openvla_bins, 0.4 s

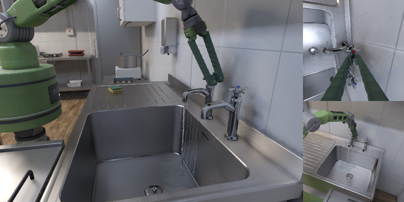R 250 -86 741, 44 87 21, 88 -47 12, 7. Camera 1237, -1 -95 -31

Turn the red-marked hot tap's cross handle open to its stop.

125 128 127 138 147 134 58
